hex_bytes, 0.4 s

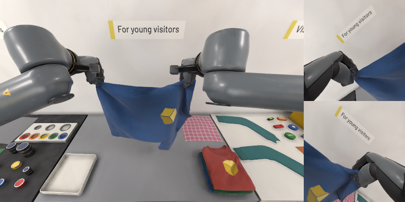R 121 206 402, 1 94 34, 0 -34 94, 0, tips 16 44 121, 24 57 124, 6 56 124, -13 51 121. L -194 201 402, 0 94 35, 0 35 -94, 0, tips 16 -45 121, 24 -57 124, 6 -56 123, -13 -52 121. Base. Head 0 35. Camera 1467, 0 57 82, 100 0 0

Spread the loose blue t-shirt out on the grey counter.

7F48077FD800800800FF3800800800800800800800800800800800800800800800800800800FFF800800800800800800800800800800800800800800800800800
